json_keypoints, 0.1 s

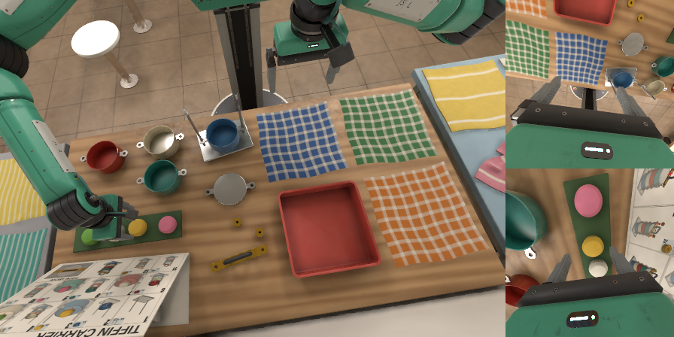R 661 -427 86, 0 -1 -100, 100 1 0, 76. L 492 94 378, 0 0 -100, 0 -100 0, 110. Base. Camera 816 -29 763, -36 -1 -93, 14 99 -6
{"right": {"points": [661.6, -426.4, 205.7, 613.1, -427.7, 85.9, 709.2, -426.4, 85.5]}, "left": {"points": [492.3, 93.8, 498.3, 492.1, 29.1, 378.2, 492.1, 159.1, 378.5]}, "base": [0.0, 0.0, 0.000]}

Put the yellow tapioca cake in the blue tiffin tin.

{"right": {"points": [666.0, -433.7, 198.5, 618.0, -435.5, 78.5, 714.1, -434.1, 78.5]}, "left": {"points": [492.2, 94.0, 498.3, 492.1, 29.1, 378.2, 492.1, 159.1, 378.3]}, "base": [0.2, -0.2, 0.000]}
